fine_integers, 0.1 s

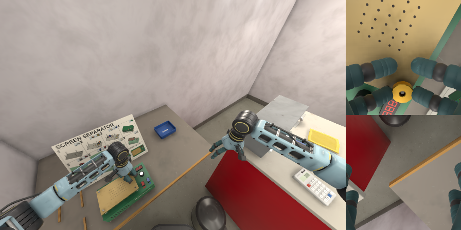R 418 -258 255, 0 0 -100, 0 100 0, 112, tips 19 -66 131, 19 66 131, -19 66 131, -19 -66 131. L 366 254 97, -13 7 -99, 49 87 0, 12, tips 18 14 108, 19 -13 107, -19 -18 109, -19 17 109. Base. Head 0 43. Camera 136 -2 776, 73 0 -68, 0 -100 0
41824,-25815,25473,37,-31416,-1,11170,1857,-6593,13112,1857,6580,13117,-1857,6582,13116,-1857,-6581,13117,36602,25393,9686,-7618,-28963,-581,1169,1844,1449,10782,1857,-1340,10691,-1857,-1801,10905,-1857,1667,10867,0,0,0,-4,7513

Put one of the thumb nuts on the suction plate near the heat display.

41829,-25783,25481,36,-31422,12,11170,1857,-6583,13117,1857,6567,13123,-1857,6567,13123,-1857,-6567,13123,37311,26282,9663,-14572,-26297,-1108,1123,1843,1445,10787,1857,-1287,10689,-1857,-1260,10651,-1857,1248,10644,-1,-12,1,-6,7512
